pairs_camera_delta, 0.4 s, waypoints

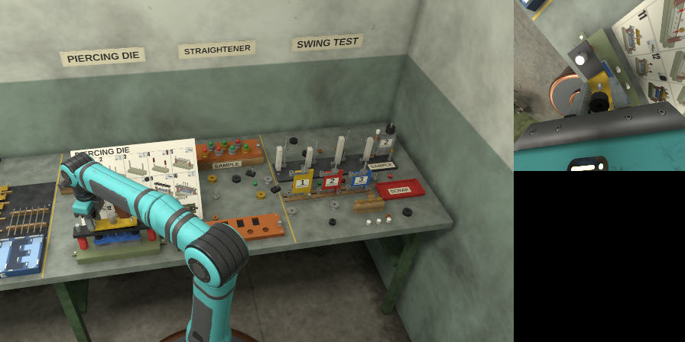R -525 164 1522, -4 75 66, 15 -65 75, 34. Base. Camera 1300, 3 -74 -67

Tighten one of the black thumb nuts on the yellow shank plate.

position x=+0 y=+1 z=+1 rotation rx=+2.3 ry=-45.6 rz=-40.2 grip=-1 | base forward=+0 left=+0 turn_left=+0.0
